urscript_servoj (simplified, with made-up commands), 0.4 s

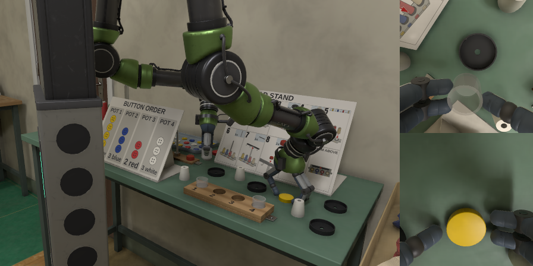R joints -1 3 70 37 -85 69, 435 -150 3, 1 -3 -100, 27 -96 3, 49, tips 0 -34 130, 12 33 132, -12 32 131. L joints -14 -16 102 32 -95 75, 319 118 71, 5 11 -99, -49 -86 -12, 27, tips 0 23 129, 12 -22 130, -12 -21 130. Torso joints 845. Base. Camera -186 -779 429, 45 85 -27, 89 -46 3
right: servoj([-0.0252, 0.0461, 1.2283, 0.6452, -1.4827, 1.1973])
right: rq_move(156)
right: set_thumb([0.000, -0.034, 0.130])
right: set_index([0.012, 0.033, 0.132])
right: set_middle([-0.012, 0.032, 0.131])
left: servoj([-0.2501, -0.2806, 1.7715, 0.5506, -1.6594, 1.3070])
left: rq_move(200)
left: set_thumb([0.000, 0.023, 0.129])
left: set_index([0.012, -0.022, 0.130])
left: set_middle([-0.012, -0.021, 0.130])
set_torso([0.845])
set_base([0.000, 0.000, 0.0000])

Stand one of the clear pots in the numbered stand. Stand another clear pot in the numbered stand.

right: servoj([-0.0325, 0.0459, 1.2195, 0.6350, -1.4684, 1.1999])
right: rq_move(146)
right: set_thumb([0.000, -0.039, 0.132])
left: servoj([-0.6937, -0.2352, 1.7147, 0.6255, -1.3210, 1.7625])
left: rq_move(229)
left: set_thumb([0.000, 0.018, 0.127])
left: set_index([0.012, -0.017, 0.128])
left: set_middle([-0.012, -0.018, 0.128])
set_base([0.000, 0.000, -0.0001])
